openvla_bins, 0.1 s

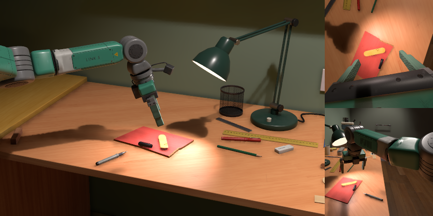R -14 20 1671, 33 86 38, 10 37 -92, 110. Base. Camera 765, 1 -93 -38

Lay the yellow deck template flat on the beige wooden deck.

done
